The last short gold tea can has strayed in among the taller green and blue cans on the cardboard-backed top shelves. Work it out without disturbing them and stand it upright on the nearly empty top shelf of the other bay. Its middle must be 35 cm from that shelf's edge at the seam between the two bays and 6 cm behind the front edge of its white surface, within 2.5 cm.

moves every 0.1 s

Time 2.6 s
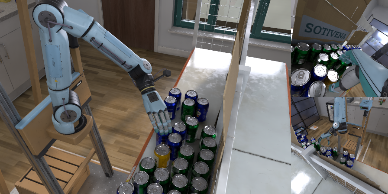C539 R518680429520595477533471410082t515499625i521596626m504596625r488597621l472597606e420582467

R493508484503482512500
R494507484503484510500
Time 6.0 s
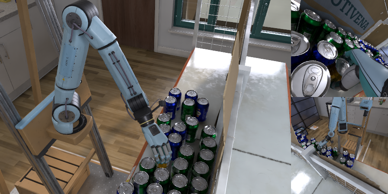C539 R517709418511598484554481418064t515507625i521586626m504584625r488582621l472584609e444586470

Rt501522498i500491499m500495499
Rt502531496i499485499m501492499
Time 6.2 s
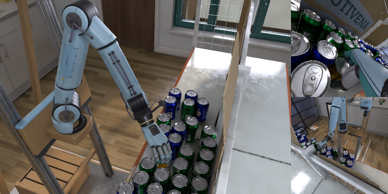C539 R517709418511598484554481418060t515510625i521586626m504584625r488581621l472583609e444586470

Rt502528496
Rt502530495i499481498m500488498r500497500l500497500
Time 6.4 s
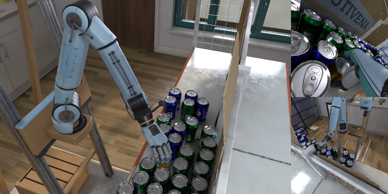C539 R517710418511598484554481418059t515511625i521586626m504584625r488581621l472583609e444586470

Rr500496500
hold
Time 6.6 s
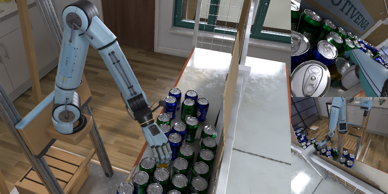C539 R517709418511598484554481418059t515510625i521585626m503583625r488579621l472581609e444586470

hold
hold
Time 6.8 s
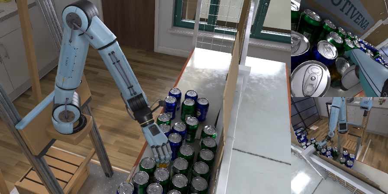C539 R517709418511598484554481418059t515510625i521585626m503583625r488578621l472580609e444586470

hold
hold
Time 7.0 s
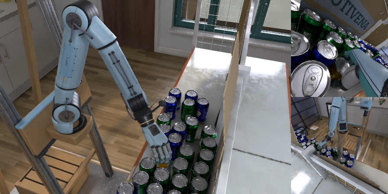C539 R517709418511598484554481418059t515510625i521585626m503583625r488578621l472580609e444586470

R499498500
hold
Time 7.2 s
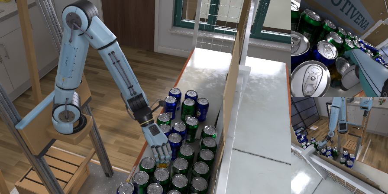C539 R517709418511598484554481418059t515510625i521585626m503583625r488578621l472580609e444586470

hold
hold
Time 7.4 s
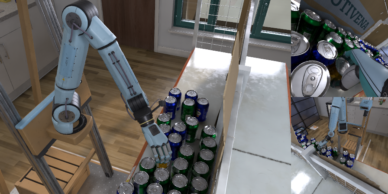C539 R517709418511598484554481418059t515510625i521585626m503583625r488578621l472580609e444586469

R499492499
R498484499
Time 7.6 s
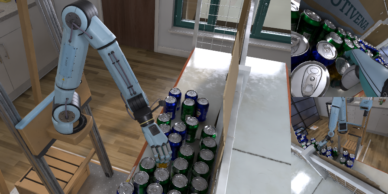C539 R517709418511598484554481418059t515510625i521585625m503583625r488578621l472580609e443586469

R497473498
R495464498
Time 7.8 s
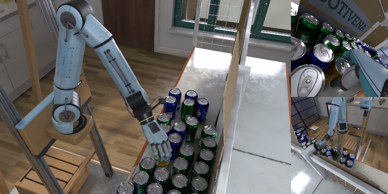C539 R516704417511598484554481418059t515510625i521585625m503583625r488578621l472580609e439585469

R495453498
R495446498
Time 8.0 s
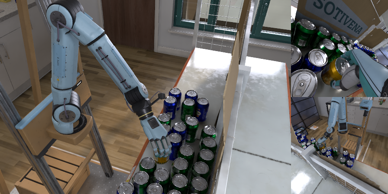C539 R516699417511598484554481418059t515510625i521585625m503583625r488578621l472580609e432583467

R496443500
R496445502
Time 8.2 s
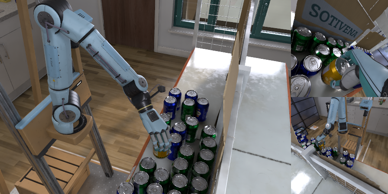C539 R515688417511598484554481418059t515510625i521585625m503583625r488578621l472580609e422582465

R497450504
R498457506
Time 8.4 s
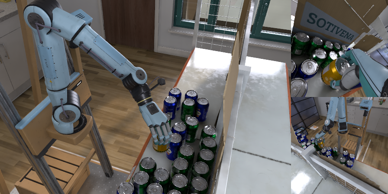C539 R515680417511598484554481418059t515510625i521585625m503583625r488578621l472580609e415581463

R499470505
hold
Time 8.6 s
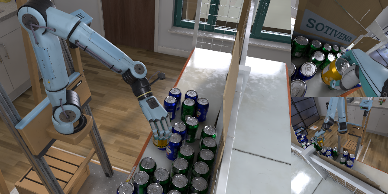C539 R514675418511598484554481418059t515510625i521585625m503583625r488578621l472580609e410581462

hold
hold
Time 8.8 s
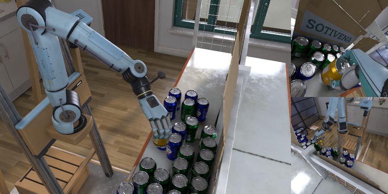C539 R515674418511598484554481418059t515510625i521585625m503583625r488578621l472580609e410581462

R499498501
hold
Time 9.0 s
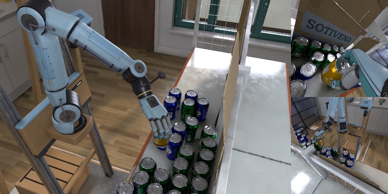C539 R515674418511598484554481418059t515510625i521585625m503583625r488578621l472580609e410581462

hold
R504498515500499500500
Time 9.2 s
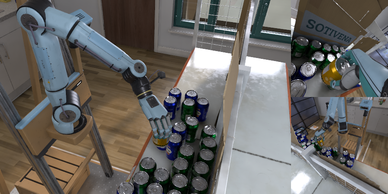C539 R514674418511598484554481418059t515510625i521585625m503583625r488578621l472580609e409581462

R509497531
R515496549500497500500
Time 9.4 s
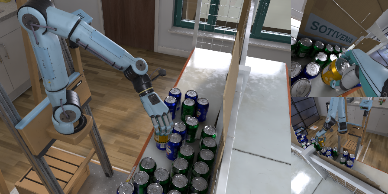C539 R516674424511598484555481419059t515510625i521585625m503583625r488578621l472580609e410581462

R518495559500496500500
R520495566500494500500
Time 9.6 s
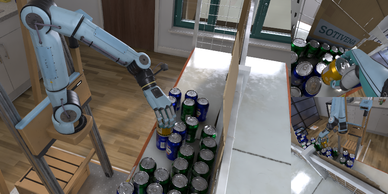C539 R520673433511598484557481420059t515510625i521585625m503583625r488578621l472580609e412581463

R520496568500494500500
R521496569500493500500t501530494m502489498
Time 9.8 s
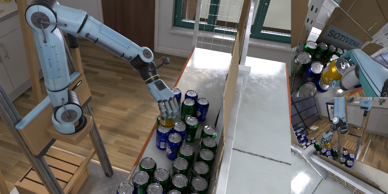C539 R523673442512598485559481422059t515510625i521585625m503583625r488578621l472580609e414581465

R521496570500493500500
R521496570500492500500
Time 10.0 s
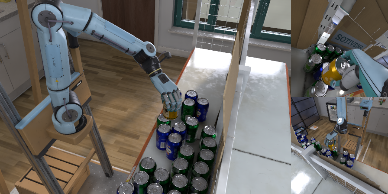C539 R528672456512598485563481425059t514510625i521585625m504583625r488578621l472580609e418581467

R520497569500492500500
R520497569501491500500
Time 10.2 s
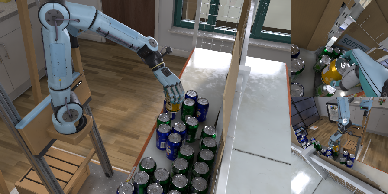C539 R532672467513598485566480428059t514510625i521585625m504583625r488578621l472580609e422582470

R521498569501491500500
R521498570501491500500
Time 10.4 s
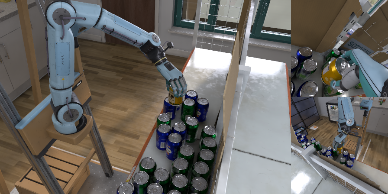C539 R535672478514598487570481431059t514510625i521585625m504583625r488578621l472580609e426582473

R521498570500491500500
R521498569500491500500
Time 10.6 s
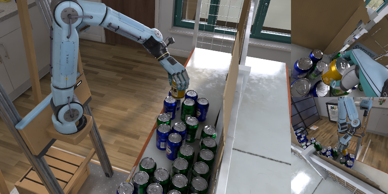C539 R539672490514598487573481435059t514510625i521585625m504583625r488578621l472580609e431583477

R520499569500491500500e526509530
R520500569500492500500e526511532
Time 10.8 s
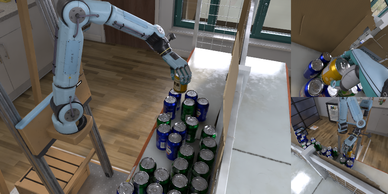C539 R543672501514598488577481439059t514510625i521585625m504583625r488578621l472580609e435585481

R521501570500492500500e526513534
R521502569501492499500t503530495m500489498
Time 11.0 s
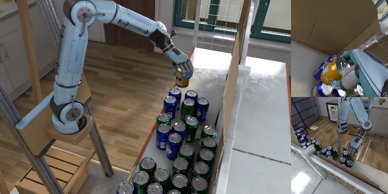C539 R546672509515598488579481441059t514510625i521585625m504583625r488578621l472580609e440587487

R521504569501492499500
R520508568501493499500
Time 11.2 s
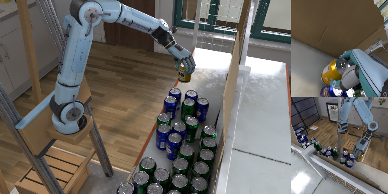C539 R551673524516598489582481445059t515510625i521585625m504583625r488578621l472580609e444589492

R520514566500494500500
R518523563500494500500
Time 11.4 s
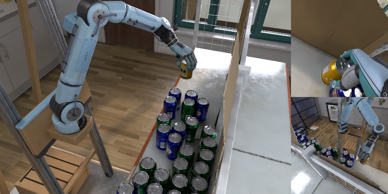C539 R555676534516598490583481448059t515510625i521585625m504583625r488578621l472580609e450593497

R516533555500495500500e528527539
R511546540e523525535
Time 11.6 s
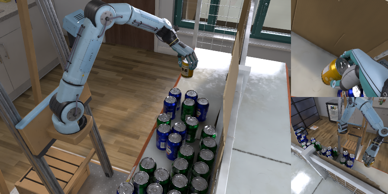C539 R558682543516598490585481451059t515510625i521585625m504583625r488578621l472580609e455597504

R506554523501498499500e519523529
R502555509e515519523
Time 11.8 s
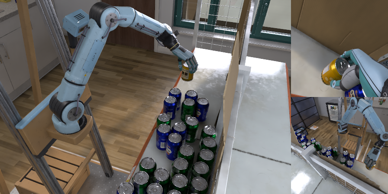C539 R559691547516598490585481451059t515510625i521585625m504583625r488578621l472580609e459601509

R500551502
R499543500
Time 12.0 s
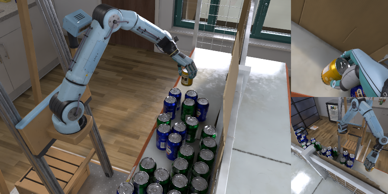C539 R559700547517598491585481452059t515510625i521585625m504583625r488578621l472580609e461604512

R498535500
R498526500
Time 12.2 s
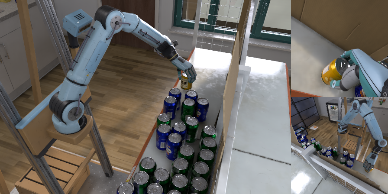C539 R559706548517598491585481452059t515510625i521585625m504583625r488578621l472580609e463606514

R498517499
R499510499
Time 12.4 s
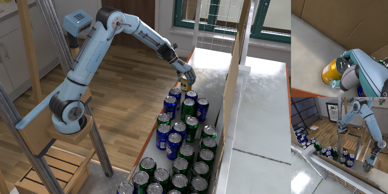C539 R559709547517598491585481452059t515510625i521585625m504583625r488578621l472580609e464608516

hold
hold
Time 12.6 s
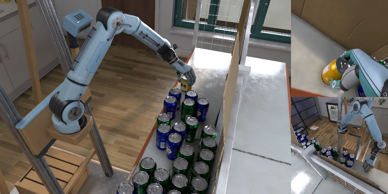C539 R559710547517598491585481452059t515510625i521585625m504583625r488578621l472580609e464608516

hold
R499498500
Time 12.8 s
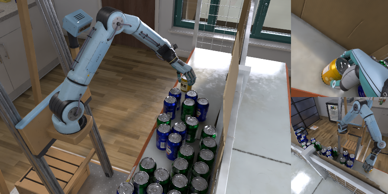C539 R559710547517598491585481452059t515510625i521585625m504583625r488578621l472580609e464608516

hold
hold
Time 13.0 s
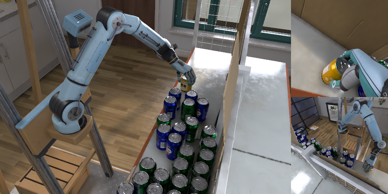C539 R559710547516598491585481452059t515510625i521585625m504583625r488578621l472580609e464608516

hold
hold
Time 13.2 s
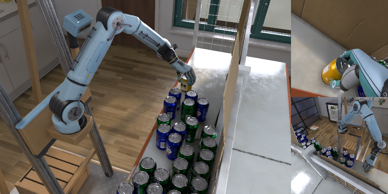C539 R559709547516598491585481452059t515510625i521585625m504583625r488578621l472580609e464608516

hold
hold
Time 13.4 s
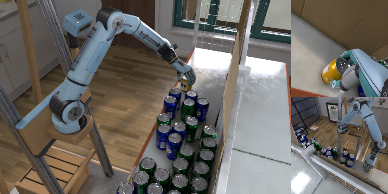C539 R559709547517598491585481452059t515510625i521585625m504583625r488578621l472580609e464608516

hold
Rt502521497i499487499m501492498
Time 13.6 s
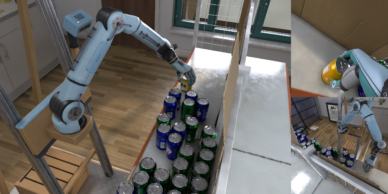C539 R559709547517598491585481452059t515510625i521585625m504583625r488578621l472580609e464608516

Rt501506500i500496500m500498500
Rt500499500i500501500m500501500
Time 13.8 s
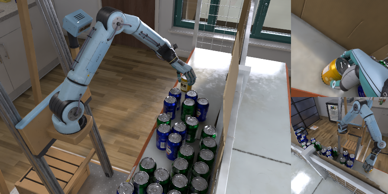C539 R559709547517598491585481452061t515509625i521586625m504583625r488578621l472580609e464608516

Rr500501500l500501500
Ri500501500m500501500r500502500l500502500
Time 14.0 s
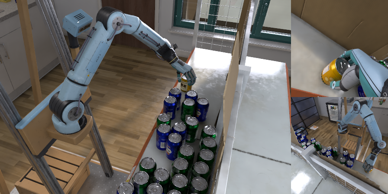C539 R559709547517598491585481452063t515508625i521587625m503585625r488578621l472580609e464608516

Rt500499500i500501500m500501500
Rt500497500i500503500m500503500r500504500l500504500
